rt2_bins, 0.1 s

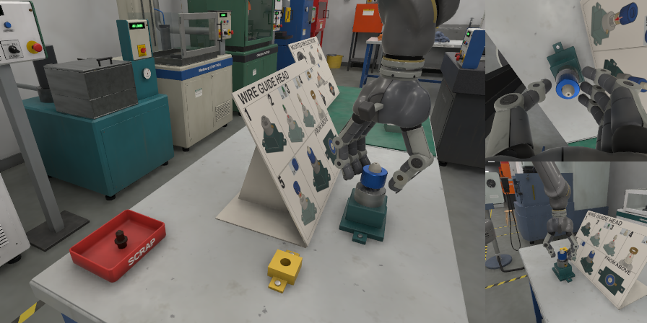R 258 -332 965, 0 -1 -100, 31 -95 0, 54, tips 0 -40 176, 30 37 178, 0 37 178, -30 37 178. Base. Camera 671 30 1236, -33 -83 -46, -93 37 0

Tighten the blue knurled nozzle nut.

0 128 128 128 129 128 170 165 128 128 128 128 128 128 128 128 128 128 128 128 128 128 128
